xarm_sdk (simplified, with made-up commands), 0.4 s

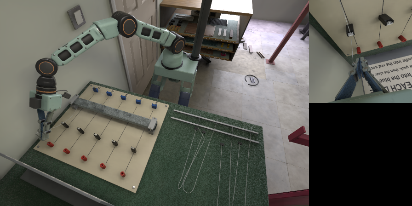R 769 -338 83, 65 0 -76, 0 100 0, 0. Base. Camera 873 201 644, -58 -23 -78, -35 94 -2
arm.set_servo_cartesian([769.2, -338.2, 82.7, 179.9, 40.4, -179.8])
arm.set_gripper_position(1)
base.move(0.0, 0.0, 0.0)

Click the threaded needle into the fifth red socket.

arm.set_servo_cartesian([768.9, -338.1, 69.0, 179.9, 39.9, -179.8])
arm.set_gripper_position(0)
base.move(0.0, 0.1, 0.0)
